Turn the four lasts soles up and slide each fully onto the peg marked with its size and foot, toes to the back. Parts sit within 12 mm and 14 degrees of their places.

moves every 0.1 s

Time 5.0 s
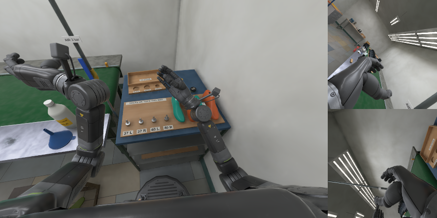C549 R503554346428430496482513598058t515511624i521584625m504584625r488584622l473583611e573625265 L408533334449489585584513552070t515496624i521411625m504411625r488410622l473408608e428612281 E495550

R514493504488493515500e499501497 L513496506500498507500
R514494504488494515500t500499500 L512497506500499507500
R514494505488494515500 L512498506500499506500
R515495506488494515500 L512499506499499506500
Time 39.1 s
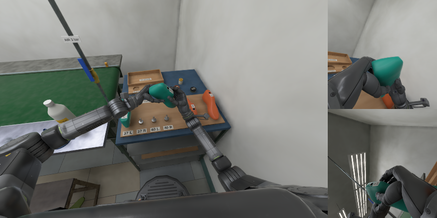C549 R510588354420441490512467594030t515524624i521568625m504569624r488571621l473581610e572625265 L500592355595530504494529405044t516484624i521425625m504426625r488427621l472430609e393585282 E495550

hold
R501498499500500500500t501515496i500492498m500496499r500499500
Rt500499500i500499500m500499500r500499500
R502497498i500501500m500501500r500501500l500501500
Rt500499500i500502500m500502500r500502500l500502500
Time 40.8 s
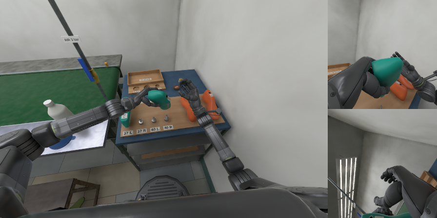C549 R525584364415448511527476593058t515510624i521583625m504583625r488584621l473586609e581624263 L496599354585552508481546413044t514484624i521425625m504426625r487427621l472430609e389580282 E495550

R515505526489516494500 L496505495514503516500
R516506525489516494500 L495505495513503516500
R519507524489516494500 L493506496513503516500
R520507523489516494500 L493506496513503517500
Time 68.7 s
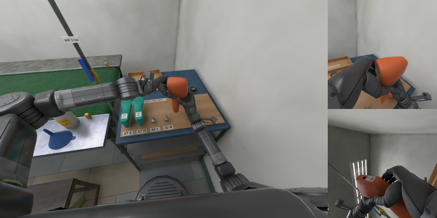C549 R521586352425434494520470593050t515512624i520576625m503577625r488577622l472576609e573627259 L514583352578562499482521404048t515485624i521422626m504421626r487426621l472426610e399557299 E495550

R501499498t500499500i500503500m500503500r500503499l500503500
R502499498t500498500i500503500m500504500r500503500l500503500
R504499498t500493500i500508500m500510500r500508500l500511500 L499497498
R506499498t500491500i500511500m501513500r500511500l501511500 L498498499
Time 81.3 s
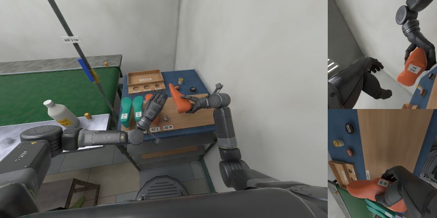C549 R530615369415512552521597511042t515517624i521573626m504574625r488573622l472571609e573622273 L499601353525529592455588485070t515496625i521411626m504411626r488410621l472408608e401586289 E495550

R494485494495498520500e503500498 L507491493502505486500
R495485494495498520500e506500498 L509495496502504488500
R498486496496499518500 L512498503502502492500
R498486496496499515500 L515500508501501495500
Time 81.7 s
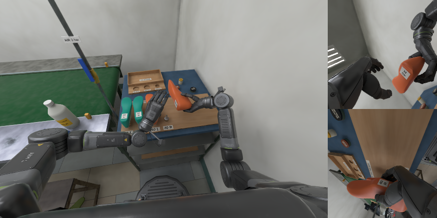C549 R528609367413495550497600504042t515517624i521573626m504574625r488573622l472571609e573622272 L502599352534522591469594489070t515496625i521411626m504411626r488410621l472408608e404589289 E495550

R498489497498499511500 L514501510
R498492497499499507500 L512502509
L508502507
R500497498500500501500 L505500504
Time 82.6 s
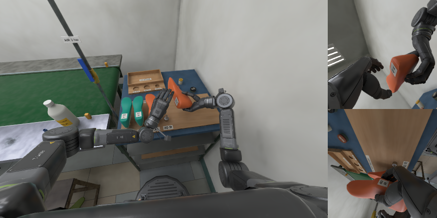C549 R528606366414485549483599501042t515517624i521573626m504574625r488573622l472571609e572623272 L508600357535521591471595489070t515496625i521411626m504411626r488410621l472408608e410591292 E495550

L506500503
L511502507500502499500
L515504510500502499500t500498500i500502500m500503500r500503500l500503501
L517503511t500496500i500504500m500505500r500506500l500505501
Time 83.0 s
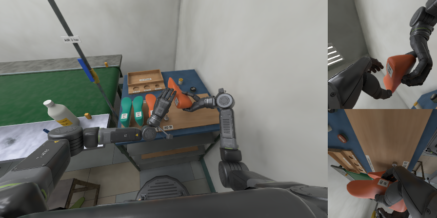C549 R528606366414485549483599501042t515517624i521573626m504574625r488573622l472571609e572623272 L513601360538520590472596490069t515495625i521411626m504411626r488411621l472409609e414592294 E495550

L517503510t500496500i500504500m500505500l500505501e520500509
L515503509t500496500i500504500m500505500r500505500l500504500
L512502507t500496500i500504500m500505500r500505500l500504500
L508501505t500496500i500504500m500505500r500505500
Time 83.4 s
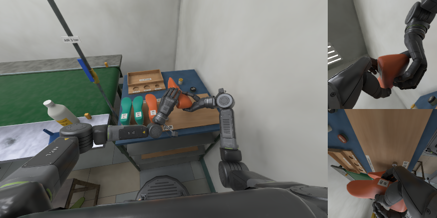C549 R528606366414485549483599501042t515517624i521573626m504574625r488573622l472571609e572623272 L519603364538520590472596490058t515490625i521417626m504418626r488418621l473416610e421592296 E495550

L504500502t500496500i500505500m500505500r500505500l500503500
Lt500496500i500505500m500506500r500505500l500503500
L500499499t500501500i500505500m500502500r500505500l500503500
Lt500500499i500501500r500504500l500504500
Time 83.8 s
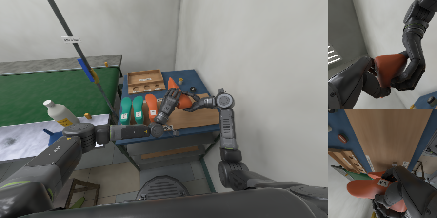C549 R528606366414485549483599501042t515517624i521573626m504574625r488573622l472571609e572623272 L520603365538520590472596490052t515489625i521422626m504422626r488425621l473420610e423593297 E495550

Lt501487499i500505499m500504499l500505500
Lt502473496i500511498m500507498
L499499499t502465492i500516497m500510497r500504500
Lt502467492i500516497
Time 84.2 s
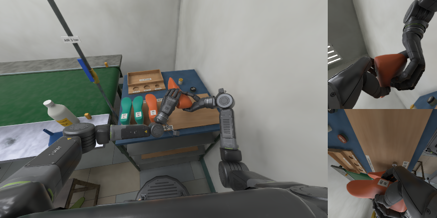C549 R528606366414485549483599501042t515517624i521573626m504574625r488573622l472571609e572623272 L520603365538520590472596490048t515486624i521423625m504423626r488426621l472425610e423593297 E495550

Lt502466491i500519496m500512497r500505499l500503500
Lr500506499
hold
R499499499t499525494i499486497m501492498r500496499l500498500 L499498499500501499500
Rt499509499i500495499m500497499r500499500l500499500
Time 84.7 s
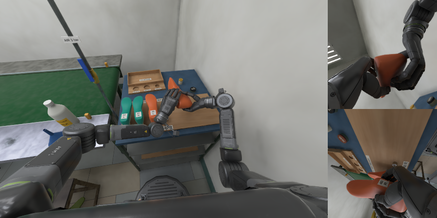C549 R528606366414485549483599501042t515517624i521574626m504574625r487573622l472570609e572623272 L520603365539520590473596490048t515486624i521423625m504423626r488427622l472428610e423593297 E495550

R500499499t500499500i500501500m500501500r500501500l500501500
Rt500499500i500501500m500501500r500501500l500502500
R501499499t500499500i500502500m500502500r500502500l500502500
R501499500t500498500i500502500m500502500r500502500l500503500 L500498498501500500500
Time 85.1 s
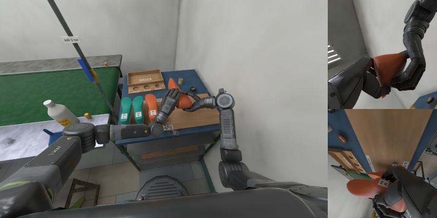C549 R528606366414485549483599501046t515515624i521576626m504576626r487575622l472572609e572623272 L520603365539520590473596490048t516486624i521423625m504424626r488427622l472428610e423593297 E495550

R502499500t500495500i500505500m500505500r500506500l500507500
R504500499t500492500i500511500m500510500r500510500l500515500 L498497498
R508501498t500490500i500512500m500512500r500513500l501513500 L496496498
R514503498t500493500i500507500m500508500 L494496498500500501500
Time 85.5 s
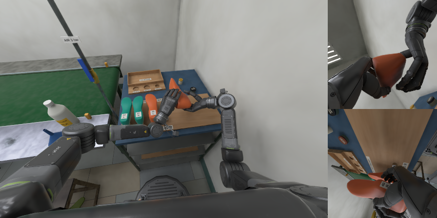C549 R531606366414485549483599501068t515506625i521588626m504588626r487588622l473588609e573623272 L520603365539520590472596490048t516487624i521424625m504424625r487429621l472428610e423593297 E495550

R521504499t500497500l501502499 L494495498500500503500
R524507499500501498500l500503499 L494494499499500507500
R524510499501501495500l499503499 L495494500499500510500
R517513499502502490500 L496495501498500514500
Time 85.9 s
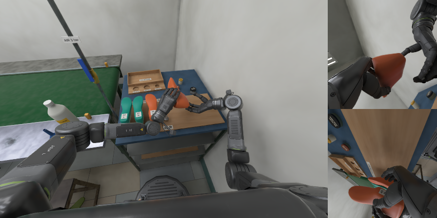C549 R540610367414488550487599502071t515504624i521589626m504590626r487590622l473591608e577622270 L518602365536526590462592489048t516487624i521424625m504424625r487429621l472428610e418590297 E495550

R511516500503502486500 L498495501498500516500t500465491r501504499
R505519501504503483500 L499495501498500519500e492477509
R503519501505504481500 L499497501498500519500e494474511
R502518501505504480500 L498498501497501520500
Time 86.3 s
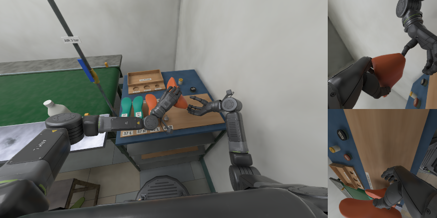C549 R543619368416506554512599508071t515504624i521589626m504590626r487590622l472591608e581622268 L517602366528538588440578485048t516487624i522424625m504424625r488429621l472428610e415582300 E495550

R504516501505504479500 L497500502496501520500
R505513501505504480500 L496500501497501519500
R507512501504504480500 L495502501497501519500e502466512
R508511500504505480500 L494502500497501520500
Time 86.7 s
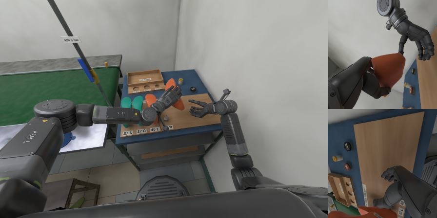C549 R546626369423525559539591512071t515504624i521589626m504590626r487590622l472591608e583622266 L515604367517549586420558483048t516487624i522424625m504424625r488430621l472428610e414570305 E495550

R508508500505504480500 L493502501497501520500
R507505500504504482500 L493502500496501520500
R506502500503503485500 L492502500496502519500e509459508
R504501500502502490500 L491502499496502519500e512457507
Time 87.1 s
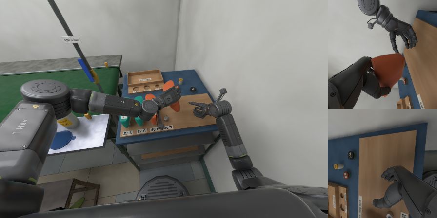C549 R550629369434539564560579515071t515504624i521589626m504590626r487590622l472591608e584622265 L512606368504556582407533483048t516487624i522424625m504424625r488430621l472428610e417554309 E495550

R503500499502501494500 L489502500496502519500e514456506
R501500499501501497500 L489502499496502519500e516458503
Re501499500 L488501500497502518500e518461502
L488506499497502516500e516474501
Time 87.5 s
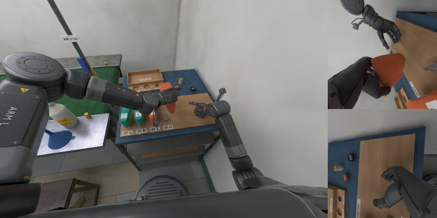C549 R550629369436540565563576515071t515504624i521589626m504590626r487590622l472591608e584622265 L507608368491560579401506484048t516486624i522424625m504424625r488430621l472428610e423537310 E495550

L490507499498501513500e510487501
L492516498498501510500e503508502
L495517498499501506500e498518502
L496518499e497523502
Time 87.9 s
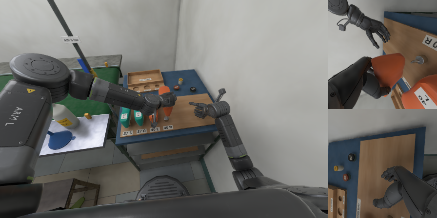C549 R550629369436540565563576515071t515504624i521589626m504590626r487590622l472591608e584622265 L504615368485561578401494486048t516486624i522423625m504424625r488430621l472428610e425538311 E495550

L498514499e494524500
L499509498501500500500e495520500
L500505498
L500500499
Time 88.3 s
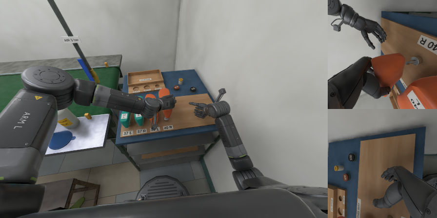C549 R550629369436540565563576515071t515504624i521589626m504590626r487590622l472591608e584622265 L504620368485560578401494486048t516486624i522423625m504424625r488430621l472428610e423545311 E495550

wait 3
Lt499465491i498518496m501510497
hold
L498498499
R498498498
hold
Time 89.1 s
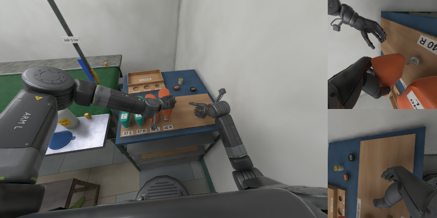C549 R550629369436540565563576515071t515504624i521589626m504590626r487590622l472591608e584622265 L504620368485560578401494486048t516486624i521423625m505424625r488430621l472428610e423546311 E495550

L499497498
hold
hold
L499498498501500500500
L499499498502500500500
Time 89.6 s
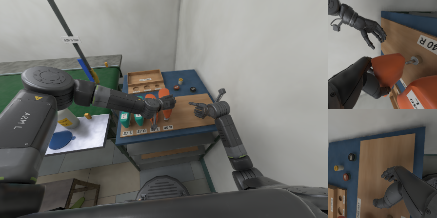C549 R550629369436540565563576515071t515504624i521589626m504590626r487590622l472591608e584622265 L504620368485560579401494486048t516486624i521423625m505424625r488430621l472428610e423546311 E495550

L499500498504500500500
L500500498505500499500
L500501498506500499500
L500501497507500499500
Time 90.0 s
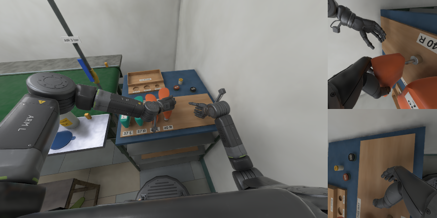C549 R550629369436540565563576515071t515504624i521589626m504590626r487590622l472591608e584622265 L504621368485554583401495485048t516486624i521423625m505424625r488430621l472428610e422550310 E495550

L499501497506501499500
L499503497505501500500
L499505498503500500500
L500508498
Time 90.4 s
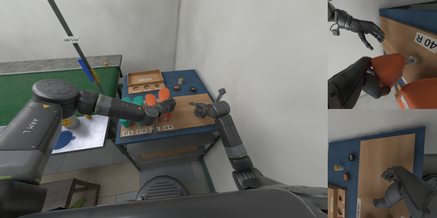C549 R550629369436540565563576515071t515504624i521589626m504590626r487590622l472591608e584622265 L504622367486550585401497486048t516486624i521423625m505424625r488430621l472428610e421555310 E495550

L500512499500500500500
L500516500498500501500
L500517500497500501500e507507501
L500516500497500501500t499474495i499513498m500508499r500503499e506505501
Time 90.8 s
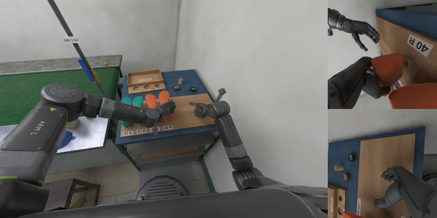C549 R550629369436540565563576515071t515504624i521589626m504590626r487590622l472591608e584622265 L504629368485552584401495485048t515486624i521423625m505424625r488430621l472428610e423559310 E495550

L500511499t499491499i500505499m500503499r500501500e505503501
L499505499t500501500i500499500m500499500r500499500l500499500e501503500
Lt500501500i500499500r500498500l500498500
Lt500501500i500498500m500498500r500497500l500497500
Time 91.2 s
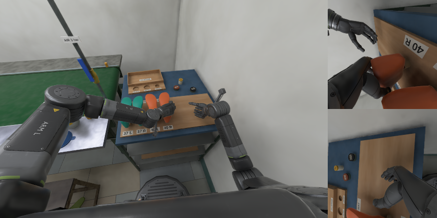C549 R550629369436540565563576515071t515504624i521589626m504590626r487590622l472591608e584622265 L504632368485553584401495486052t515489624i521422625m505422626r488429621l472426610e424560310 E495550

Lt500501500i500498500m500498500r500497500l500497500
R500499500 Lt500505500i500495500m500495500r500492500l500493500
Lt500504500i500495500m500495500r500489500l500489500
Lt500501500i500497500
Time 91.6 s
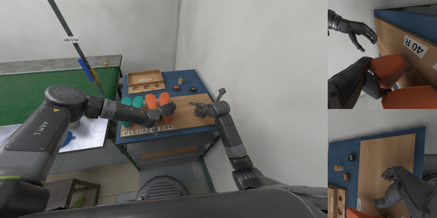C549 R550629370436540565563576515071t515504624i521589626m504590626r487590622l472591608e584622265 L504632368485553583401495485061t515493625i521416625m505417626r488419621l472416610e424560310 E495550

hold
Lt500498500
L499496499
L499493499
L499484498
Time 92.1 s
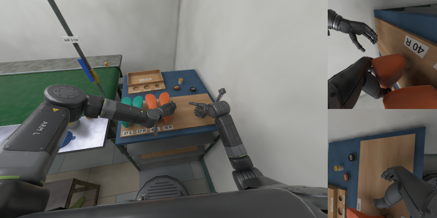C549 R550629370436540565563576515071t515504624i521589626m504590626r487590622l472591608e584622265 L504631368485553583401495486059t515491624i521416625m505416626r488416621l472414610e424559310 E495550

L500475495
L500468490500499500500
L500467483500498500500e498473501
L499472471500496500500
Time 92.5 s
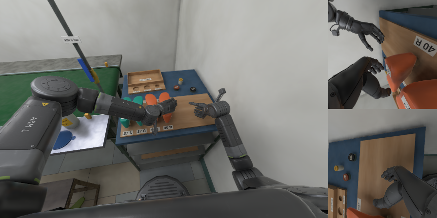C549 R550629370436540565563576515071t515504624i521589626m504590626r487590622l472591608e584622265 L505620364484553583401495484059t515491624i521416625m505416626r488416621l472414610e422551311 E495550

L498479460500494500500
L498483453500492500500e503495501
L497484451500492500500e508495502
L498485450500492500500
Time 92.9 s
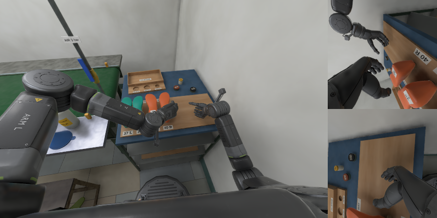C549 R550629370436540565563576515071t515504624i521589626m504590626r487590622l472591608e584622265 L504613347476553581403495475059t515491624i521416625m505416626r488416621l472414610e423547311 E495550

L498486452500492500500e511510503
L498490462500493501500e508519502
L498493476500496501500e505515501
L499496488500498500500
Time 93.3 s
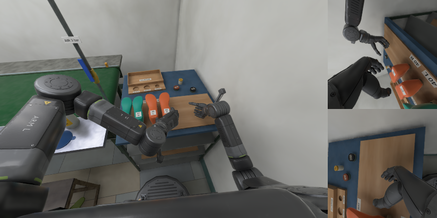C549 R550629370436540565563576515071t515504624i521589626m504590626r487590622l472591608e584622265 L503609332469553579406495467059t515491624i521416625m505416626r488416621l472414610e426552312 E495550

hold
hold
hold
hold
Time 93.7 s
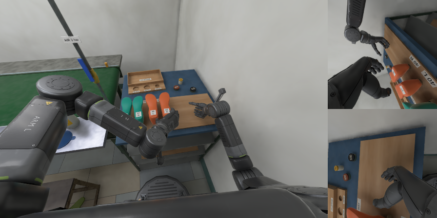C549 R550629370436540565563576515071t515504624i521589626m504590626r487590622l472591608e584622265 L503608331469553579406495466059t515491624i521416625m505416626r488416621l472414610e426552312 E495550

hold
hold
hold
hold
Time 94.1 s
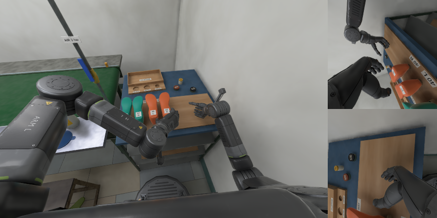C549 R550629370436540565563576515071t515504624i521589626m504590626r487590622l472591608e584622265 L503608331469553579406495466059t515491624i521416625m505416626r488416621l472414610e426553312 E495550

done
